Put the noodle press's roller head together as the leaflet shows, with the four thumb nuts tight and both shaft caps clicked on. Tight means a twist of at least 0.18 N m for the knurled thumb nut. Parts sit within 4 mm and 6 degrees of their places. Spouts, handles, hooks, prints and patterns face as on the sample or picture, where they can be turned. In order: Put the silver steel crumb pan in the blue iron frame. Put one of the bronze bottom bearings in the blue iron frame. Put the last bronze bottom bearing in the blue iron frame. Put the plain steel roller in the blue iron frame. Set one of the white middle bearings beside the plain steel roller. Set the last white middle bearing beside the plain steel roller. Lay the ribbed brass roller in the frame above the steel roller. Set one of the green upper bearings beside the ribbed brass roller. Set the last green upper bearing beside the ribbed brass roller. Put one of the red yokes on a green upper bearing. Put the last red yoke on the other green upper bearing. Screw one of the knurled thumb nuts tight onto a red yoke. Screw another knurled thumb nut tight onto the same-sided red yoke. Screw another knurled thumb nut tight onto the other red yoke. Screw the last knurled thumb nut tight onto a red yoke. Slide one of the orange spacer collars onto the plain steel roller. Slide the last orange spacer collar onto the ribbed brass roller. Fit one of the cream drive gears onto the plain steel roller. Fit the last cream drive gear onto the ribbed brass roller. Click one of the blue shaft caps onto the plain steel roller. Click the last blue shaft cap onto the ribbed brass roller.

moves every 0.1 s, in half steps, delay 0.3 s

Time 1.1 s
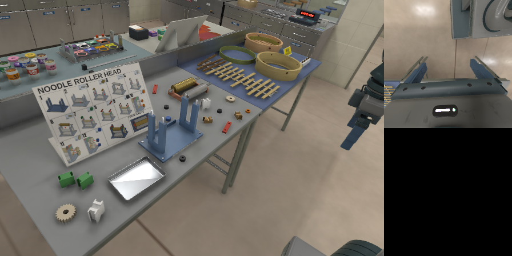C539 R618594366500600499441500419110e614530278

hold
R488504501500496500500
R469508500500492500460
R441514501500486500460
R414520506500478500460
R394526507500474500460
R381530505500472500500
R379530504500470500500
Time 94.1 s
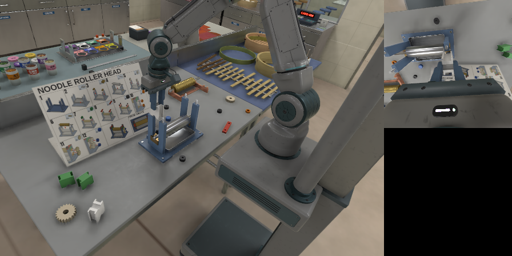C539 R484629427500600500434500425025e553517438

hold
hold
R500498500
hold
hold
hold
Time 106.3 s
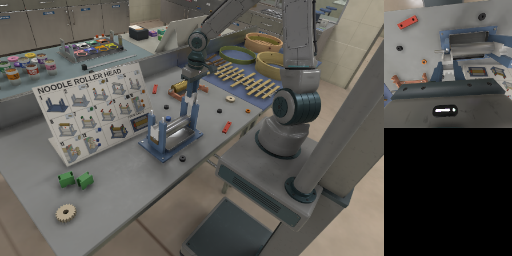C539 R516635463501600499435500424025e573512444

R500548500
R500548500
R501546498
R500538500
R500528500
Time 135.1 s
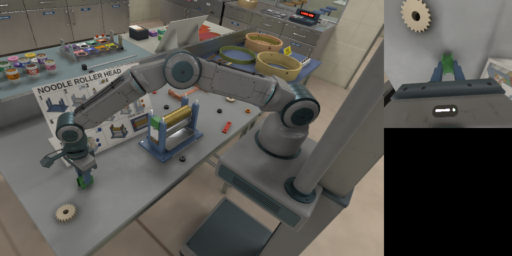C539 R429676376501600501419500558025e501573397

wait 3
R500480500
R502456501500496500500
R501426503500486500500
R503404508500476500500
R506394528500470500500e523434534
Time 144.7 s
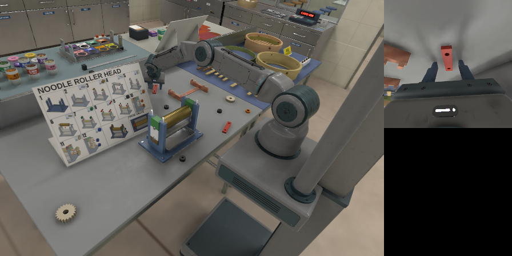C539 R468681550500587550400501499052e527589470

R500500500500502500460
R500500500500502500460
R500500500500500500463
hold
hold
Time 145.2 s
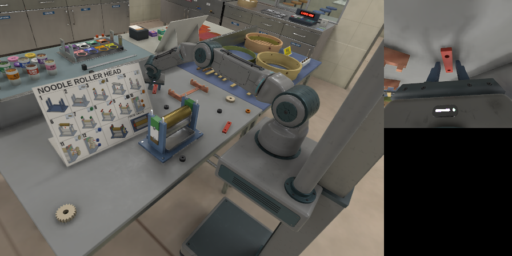C539 R468681550501587550400501500023e527589470

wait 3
R500480500
R500458500498498499500e512466506
R499428497498492499500
R501406494497486501500
R501396471497482501500
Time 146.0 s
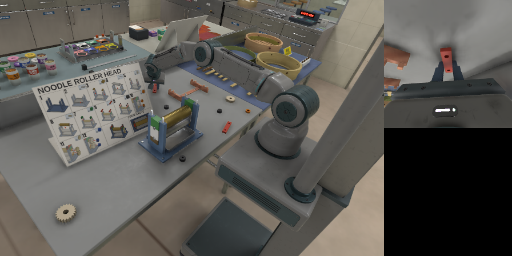C539 R468679550501587550400501499021e527588469

R507398445496480498500
R510414418496480498500
R513434399498480499500
R515450386498480499500e530396450
R518458381498480499500
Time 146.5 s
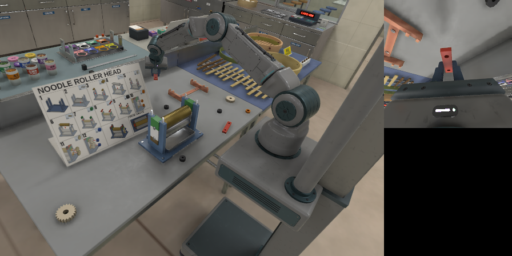C539 R469654542494588547401501484021e533563468

R518464381498480499500
R515468378498480499500
R515472378498480499500
R517474378497478501500
R517474378499478502500
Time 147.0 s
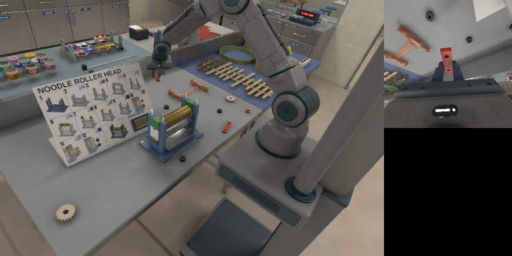C539 R473641511485589544406501465021e540535453

R518476377500480500500e528454436
R516478376500480500500
R517478378500480500500
R517476378500480500500
R516478376502480501500
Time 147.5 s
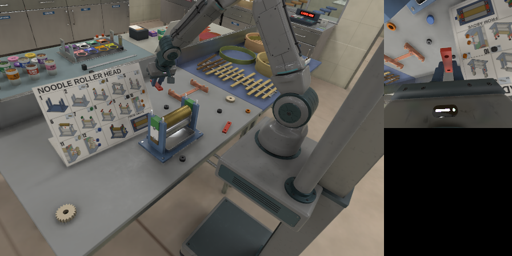C539 R477634474475589539416500446021e549517431

R517478378502480501500
R516482380502480501500
R515490391502482501500
R513502408502484501500
R507516443500488500500
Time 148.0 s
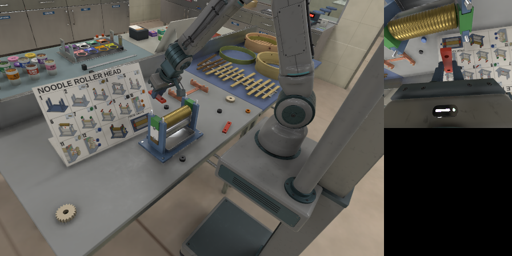C539 R481628441467588535428501431021e557508414

R503528477500494500500
R502522496
hold
hold
R500500500
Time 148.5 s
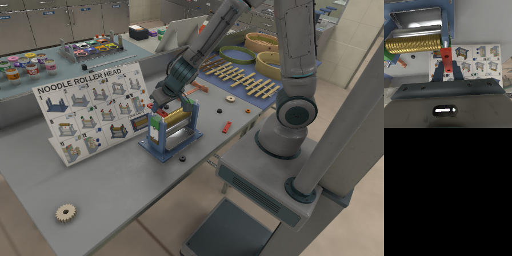C539 R483632427464587533434501425021e555508409

hold
hold
hold
hold
hold
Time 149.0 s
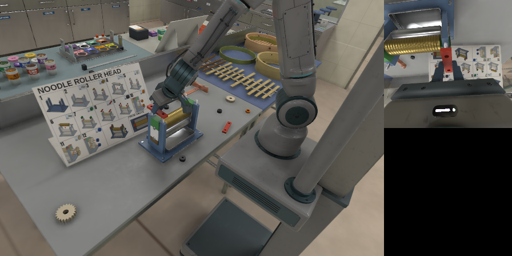C539 R483632427464587533434501425021e555509409

R502502501499500502504
R504508502501498503500
R502512501
R500512500
R500516500
R502520501
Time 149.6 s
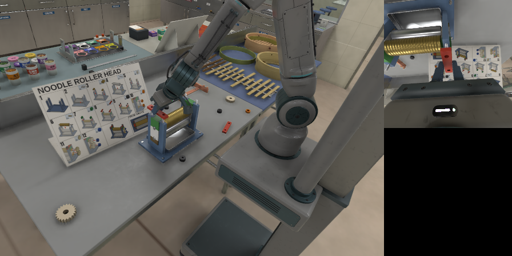C539 R483633427462587533435500424021e555509409

R502522501
R500522500
R500512500
hold
hold
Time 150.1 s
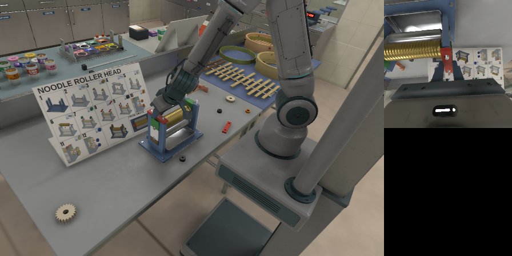C539 R483638427463587533435500424021e550511410

hold
R500502500500500500512
hold
hold
hold
hold
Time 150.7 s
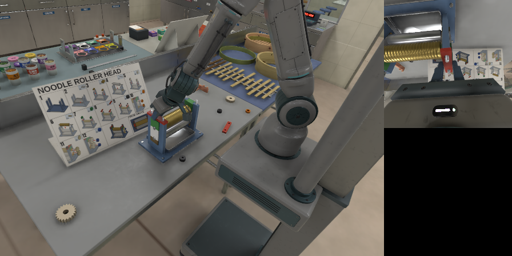C539 R483639427462587533435500424033e549512410

hold
R500480500500502500500
R502464505497504501518
R511458530491512500500
R520464562483522498500
R529480589478530500500
R542494602478534500500
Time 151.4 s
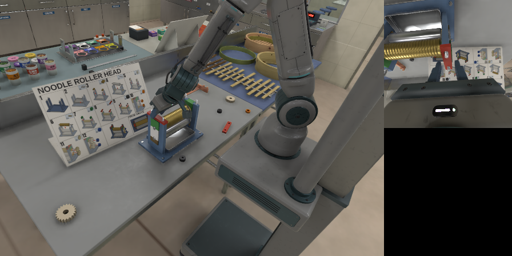C539 R484635428463587533433499426047e555509410

R563502601479536498500
R581502593478536495500
R591502582479536496500e557494556
R598502577479536496500e560496546
R603502572480538495500e557496533
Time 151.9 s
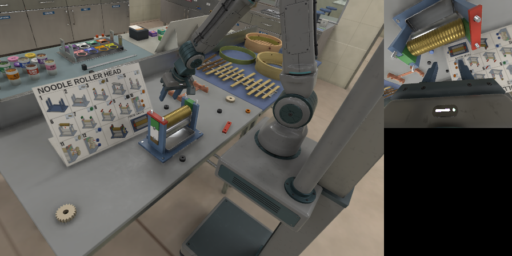C539 R494631450471592525416488448051e563507421

R605500567483538494500e554496525
R608502561483538494500e549496518
R612502557483538494500e546498512
R615502547484540492500e540498505
R620502534485540490500e535496497
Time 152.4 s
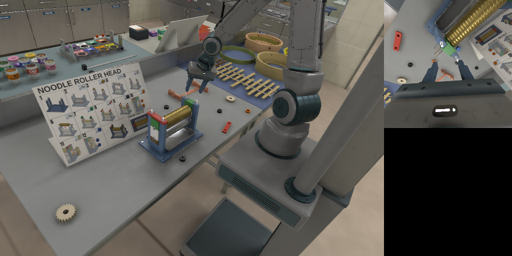C539 R521631470482597516403485482051e579506432

R621508514488538489500e529496492
R615522498488538489500
R590558490488536489500
R561594490492530489500
R531614496495518493500
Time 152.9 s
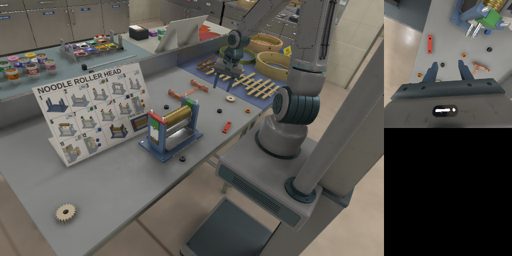C539 R553632480493600505403492521051e590505432

R511618496
R503610499
R500596500
R500570500
R500546500
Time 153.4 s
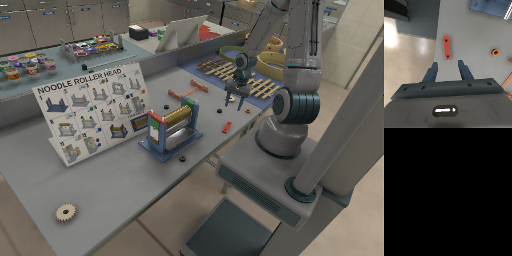C539 R568657477500600498409500542051e585515453

R500522500
hold
hold
hold
hold
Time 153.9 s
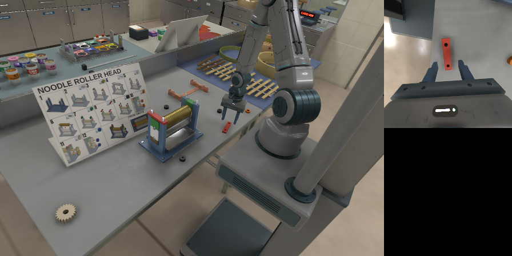C539 R568674477500600499409500542051e574528466

hold
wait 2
R501516498501500498500
R504534497
R500538500
R500532500
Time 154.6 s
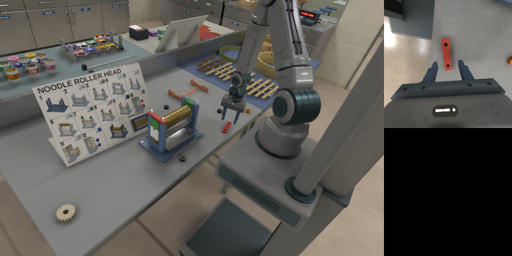C539 R568674477500600499409500542051e574528466

R501518498
R500506500
R500500500
R500500500500500500460
R500500500500500500460
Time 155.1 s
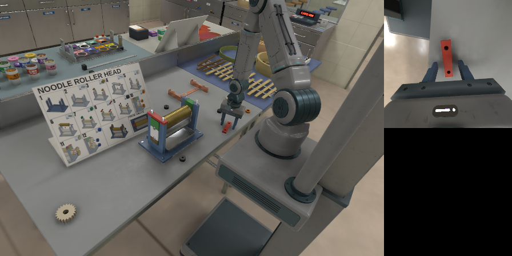C539 R568682477501600499409501542051e568535471

R500500500500500500467
hold
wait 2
R501480498500498500500
R500456500500496500500
R500426500500488500500
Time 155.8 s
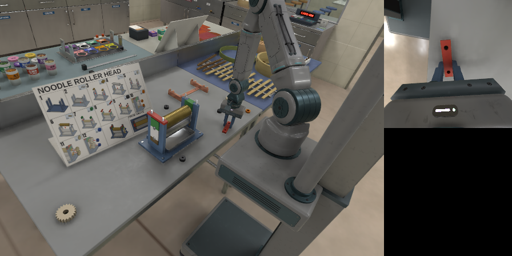C539 R568682477501600499409501542021e567535471

R500402500500478500500
R501384498500472500500e593416417
R501374498500470500500
R499372497500470500500
R496372494497470501500
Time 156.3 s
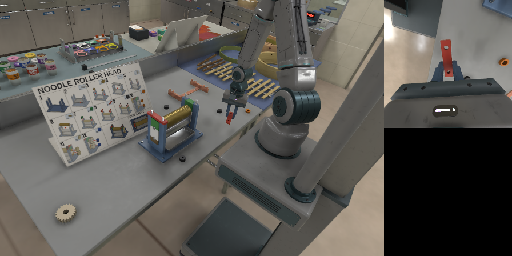C539 R568664477501600500405501530021e577522461

R493372487497470501500
R489376477500468500500
R479388453500468500500
R467404432499468502500
R458434409499468502500
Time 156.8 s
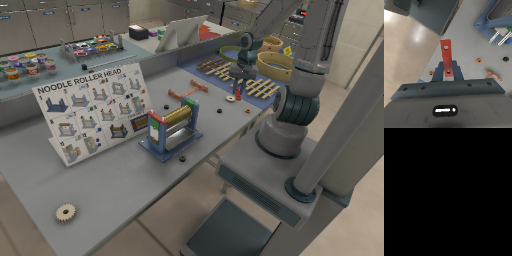C539 R567629475501600500400501502021e594504429

R450464394497470501500
R433484397497470501500
R415496415497468501500e500508451
R397500459499468502500
R386500507499470502500
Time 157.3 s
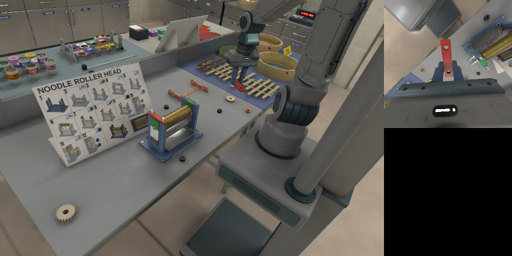C539 R554610450501600500405501470021e585502385

R392502544497470501500
R403504563498472504500
R408516568498472504500e492524684
R409538568499472502500
R430568554502472501500
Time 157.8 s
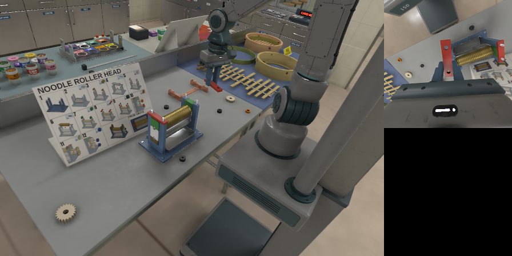C539 R528611453502600500417501444021e586501413

R462592530502474501500
R485584508501480503500
R495562502499488502500
R499536502
R500514500
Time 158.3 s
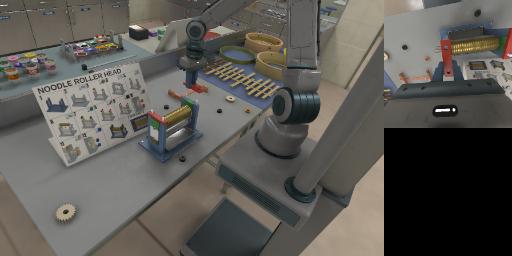C539 R514627464502600500432501427021e579510443

hold
hold
hold
hold
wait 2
R502504501500498500504
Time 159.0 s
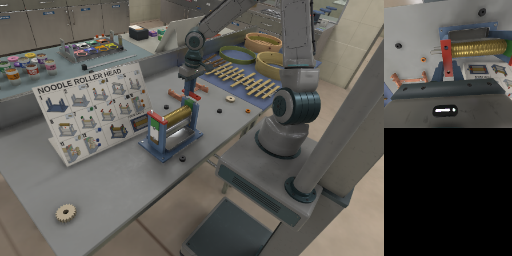C539 R513633464501600500434501425021e575514449

R504508502
R502510501
R500512500
R500516500
R500520500
R500520500
